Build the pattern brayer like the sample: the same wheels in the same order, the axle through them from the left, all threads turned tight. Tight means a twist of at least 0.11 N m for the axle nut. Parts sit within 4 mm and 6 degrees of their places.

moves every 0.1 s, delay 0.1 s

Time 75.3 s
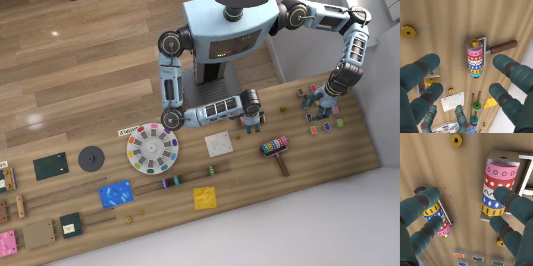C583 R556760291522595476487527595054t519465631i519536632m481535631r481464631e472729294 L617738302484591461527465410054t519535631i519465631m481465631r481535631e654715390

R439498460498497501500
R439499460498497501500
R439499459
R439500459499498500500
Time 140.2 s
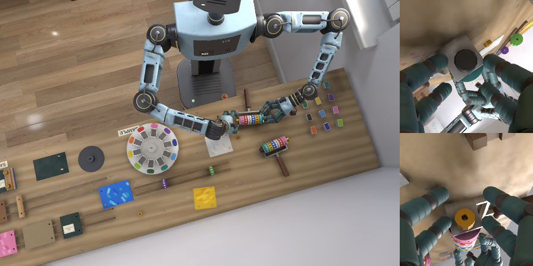C583 R541780300549582530489471595035t519473631i519525631m481525631r481475631e443736311 L580776305422550462507447415035t519525631i519474631m481475631r481525631e643730398

R497495503482501484500 L502496491548500503500e494518447
R497494503481500484500t500504500 L501497491551500504500e490515442
R497494504481500484500t500507499 L501498491552500503500e485515439
R497495504481501484500t500507498 L500500491551500503500e481513440
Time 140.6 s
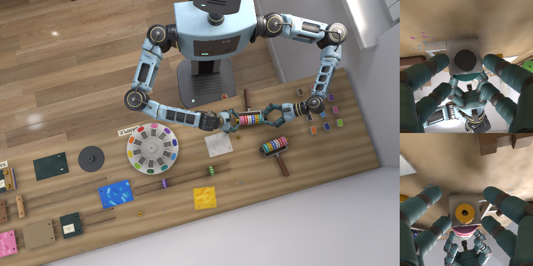C583 R541779300562577514487493599042t519467633i519525631m481525631r481475631e433737314 L581775303419558490508495400034t519525631i519475631m481475631r481525631e642735383

R497495504482501484500t500505499e474504513 L499501492548500503500
R497495503482501485500 L497503493543500503500
R498495503481500485500 L495503494537500502500
R499496504480500486500 L494503495532500502500
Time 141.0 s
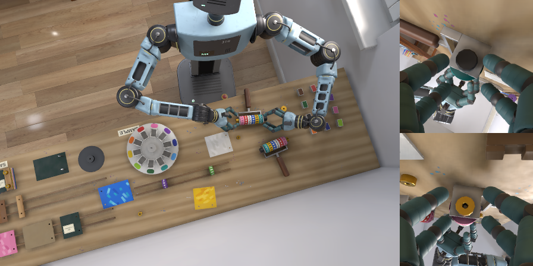C583 R541777300575567498489515598034t519475631i519525631m481525631r481475631e425738318 L582776301417552520508547412034t519525631i519475631m481475631r481525631e636739366

R502498505479500489500 L495502497522500501500
R506499506478500493500
R509500507477500496500
R510501507476500497500
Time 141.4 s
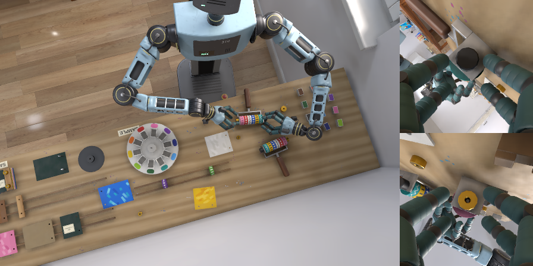C583 R541777301582555484492538592034t519475631i519525631m481525631r481475631e421741321 L580776300416543534506570429034t519525631i519475631m481475631r481525631e630742357

R510501506476500497500
R510501506477500497500e507524504
R508501504480500498500 L499499501500500500500
R506500504485500498500
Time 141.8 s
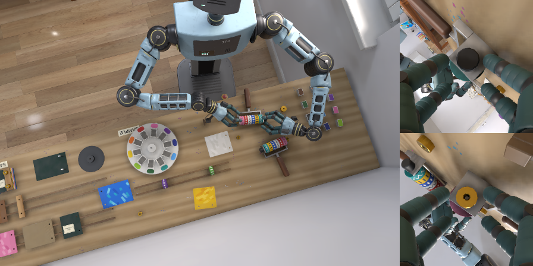C583 R545777302584547472493560580034t519475631i519525631m481525631r481475631e422749323 L580776300416542535506571429034t519525631i519475631m481475631r481525631e630742357

R504500503491501499500
hold
R500499501
R499499501499500500500
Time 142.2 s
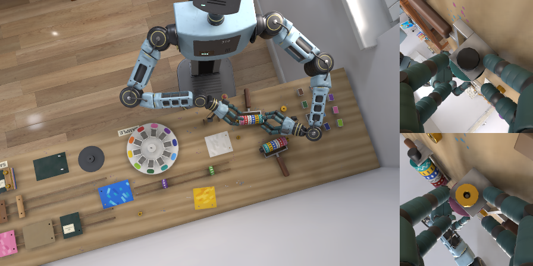C583 R547777303584542466494570571034t519475631i519525631m481525631r481475631e424753323 L580776300416542535506571429034t519525631i519475631m481475631r481525631e630742357

hold
hold
Rt500505500i500495500m500496500r500504500 L500501501t500496500i500504500m500505500r500496500
R500500501t500506500m500490500r500510500 L500502501t500495500i500510500r500490500
Rt500506500i500495500 Lt500495500m500505500r500495500
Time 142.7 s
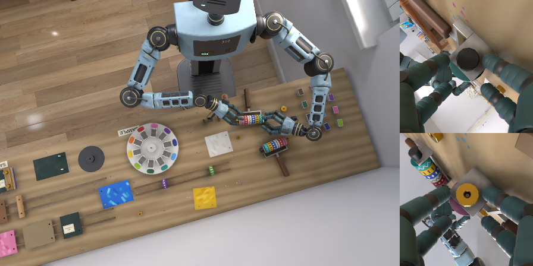C583 R547777303584541465494571570030t519477631i519523631m481524631r481476631e424753324 L580777300416542535506571429030t519523631i519476631m481477631r481524631e630742357

Rt500506500i500495500m500496500r500505500 L499501501t500495500i500505500m500505500r500495500
Ri500495500m500497500r500503500 Lt500495500i500499500m500505500r500496500
Rt500505498i500492498m500493498r500507498 Lt500495498i500509497m500508497r500492497
Rt500513494i500480492m500481492r500519492 Lt500485494i500527488m500524489r500476489
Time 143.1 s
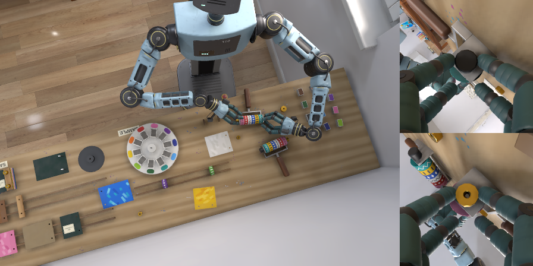C583 R547777303584541465494571570020t519483632i519519632m481517631r481484631e424753323 L581777300416542535506571429021t519518631i519480631m481483631r481517631e630742356

Rt500514494i500479491m500481492r500519492 Lt500476487i500540475m500535478r500465478
R499500500t500512495i500481492m500488494r500513494 Lm500529481r500471481
R499500500501500500500t500507497i500487495m500499499r500502499 L500499501499500500500t500477489i500537478m500522486r500478486
R499499499507500500500t500503499i500493498m500504502r500497502 L500498502493500499500t500478490i500535480m500520487r500480487
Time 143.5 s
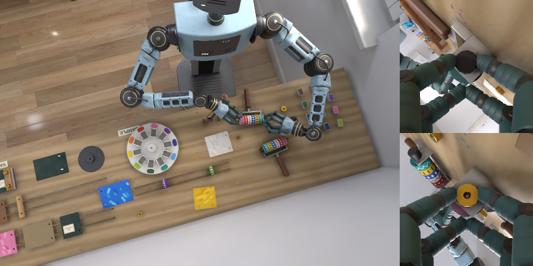C583 R547777303584541465494571570018t519484630i519518631m481506627r481494627e424753323 L580777300416542535506571429017t519516630i519483631m481495626r481505626e630742356

R499498498515500501500i500493497r500497501 L499497503485500499500t500481492i500532484m500517491r500483491
R499497497522500502500t500505499i500491497m500501501r500499501e502474489 L499496505477500498500t500487495i500523490m500509496r500491496
R499496496528500502500t500506498m500498499r500501499 L499496506472500498500t500490497i500518493m500504499r500496499
R499496495532500503500t500508498i500489497m500497499r500503499 L499495507467500497500t500491497
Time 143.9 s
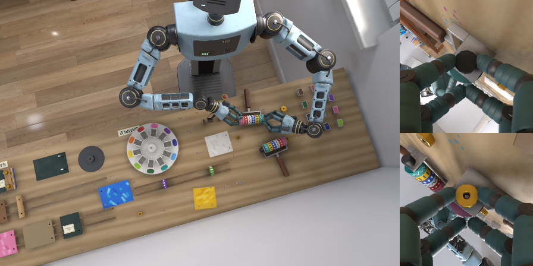C583 R547777302584547473493558581019t519483631i519518631m481509628r481492628e424750322 L580777300417548527507558419017t519517630i519483631m481494627r481505627e632741360

R499496494537500503500t500509497i500487495m500495498r500504498 L499496507464500497500t500489496i500521492m500507497r500493497
R499497492541500504500t500511497i500485495m500494498r500506498 L498497508459500496500i500520492m500507497r500494497
R499497491544500504500t500511496i500483494m500493497r500507497 L498497510456500496500t500487496i500522491m500508496r500492496
R500498491546500504500t500510496i500485494m500495498r500504498 L498498510454500496500t500486495i500523490m500510495r500490495
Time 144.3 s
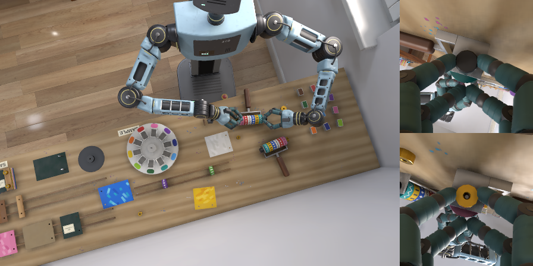C583 R547776301582558494492522597018t518484631i519518631m481507628r481494627e426741318 L580776302419558506509522403018t519517630i519483631m481494628r481506627e638738372

R500499492546500503500t500509497i500486495m500496499r500503499 L498500510454500496500t500485494i500525489m500512494r500488494
R500500492545499503500m500496498 L498501510455501496500t500483493i500526488m500513493r500487493
R500500493543499502500 L499501510458501496500t500484494i500525489m500512494r500489494
R500501494539500502500t501507498i500488495m500498499r500501499 L499502509461500497500i500524489m500511494
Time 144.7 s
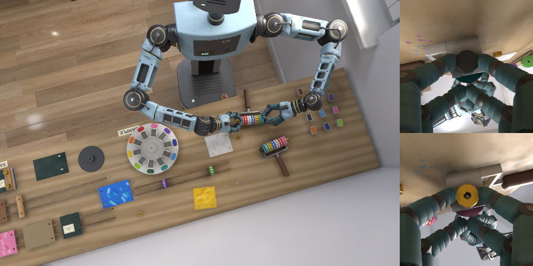C583 R547776298579557523492473596018t518484631i519518631m481507628r481494628e432743316 L580776304421557477508472404017t519518631i519484631m481494627r481505627e642734388

R500501495535500502500t501506498i500490496m500499500r500499500 L499502508465500497500
R499501497531500502500t501503499i500494498m500504501r500496501 L499502507469500498500t499485495i500523490m500510495r500490495
R499502498526500502500 L499503505474500498500
R499501499518500501500t500504499i500493498m500502501r500498501 L499502504482500498500t499486495i500522490m500509495r500491495
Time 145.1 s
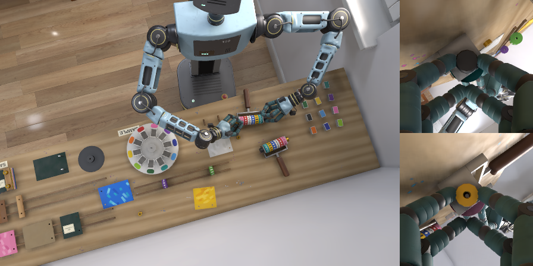C583 R547777297578546543493438578019t519483631i519518631m481509628r481492628e439748315 L579777306423546457507438422018t519517631i519483631m481494627r481505627e643729399

Rt500506498i500491497m500499500r500501500 Lt500487495i500522491m500508496r500492496
R499500500t500507498i500490497m500496499r500503499 Lt500488495i500521491m500507496r500493496
Lt500488496i500520492m500507497r500494497
Rt500508498i500489497r500503499 Lt500489496m500506497
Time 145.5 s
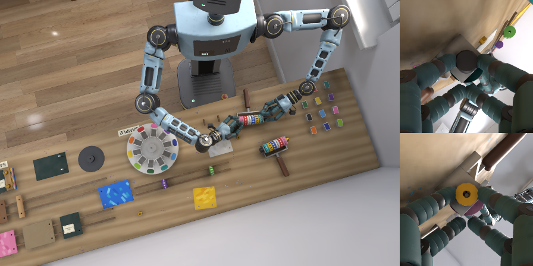C583 R547777296577541548494429570019t519483631i519518631m481508628r481492628e442749315 L580777306423542452506429429018t519517631i519483631m481493627r481505627e642727402

Rt500509497i500488495m500497498r500503498
Ri500486495m500496498r500504498
Rr500504498
Rt500505498i500492497m500502501r500498501
Rt500503499i500495498 Lt500491497i500515494m500505498r500495498
Rt500501499i500498499m500501500r500499500 Lt500497499i500505498m500502499r500498499
Rt500499500i500501500 Lt500501500i500499500m500499500r500501500
Rt500497500i500503500m500502500r500498500 Lt500503500i500497500m500497500r500503500
Rt500495500i500505500m500504500r500495500 Lt500505500i500495500m500495500r500505500
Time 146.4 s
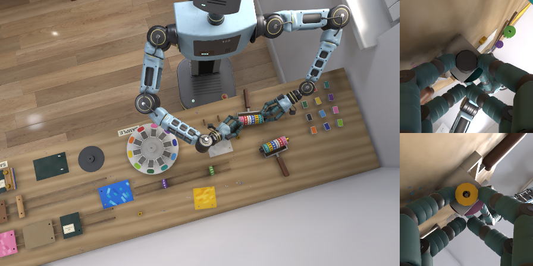C583 R547777296577541548494429571021t519482631i519519631m481508628r481492628e442749315 L580777306423542452506429429020t519518631i519482631m481493628r481506628e642727402

Rt500492500i500508500m500513502r500487502 Lt500509500i500493500m500487502r500514502
Rt500495500i500504500m500513502r500487502 Lt500505500m500487503r500515503
Rm500512502r500489502 Lt500502500i500497500m500488503r500513503
Rr500493502
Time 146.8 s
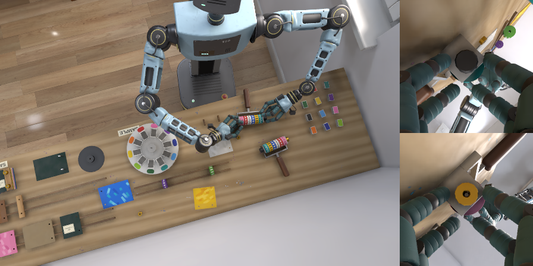C583 R547777296577541548494429571034t519475631i519525631m481517629r481483629e442749315 L580777306423542452506429429034t519526631i519476632m481483629r481517629e642727402

Rm500504501 Lr500504501
Rr500497501 Lm500498500
hold
R499499501499500500500 L500500500501500500500m500499500r500501500
R497498502491500499500m500501500 L501499499508500501500
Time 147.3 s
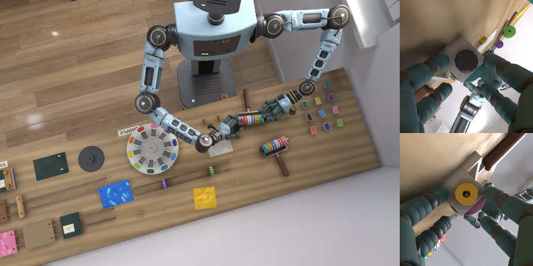C583 R547777296577541548494429571034t519475631i519525631m481524631r481476631e442749315 L580777306423542452506429429034t519525631i519475632m481476631r481524631e642727402

R495497504482500499500 L503497498517500501500
R494496505473500498500 L503495497526500502500
R495496507467500497500 L503495495533500502500
R496496508461500497500 L502496494540499503500
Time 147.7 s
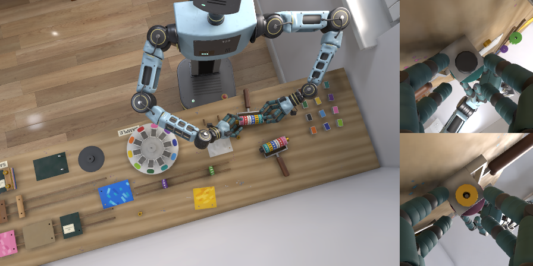C583 R546777297578551537493449585034t519475631i519525631m481525631r481475631e436747315 L581776305422550463507448415034t519525631i519475632m481475631r481525631e643730398

R497496509456500496500 L502496492545499503500
R498497510451500496500 L501497491549499503500
R498498511449500495500 L500498490552499503500e489519440
R498498512448499495500 L500500490552500503500
